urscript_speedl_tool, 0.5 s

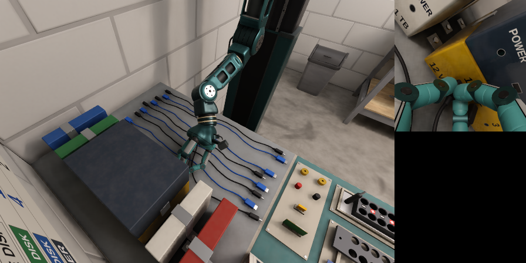R -32 496 267, -53 43 -73, -83 -45 34, 1, tips 0 -13 151, 0 0 145, -11 6 152. Base. Camera 542, 2 77 64, 100 -3 0

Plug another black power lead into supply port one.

speedl(in_tool([-0.013, -0.009, -0.020, 0.00, 0.00, 0.00]), a=5)
rq_move(255)
set_thumb([0.000, -0.044, 0.021])
set_index([0.047, 0.027, 0.031])
set_middle([-0.051, 0.032, 0.035])
set_base([0.000, 0.000, 0.000])
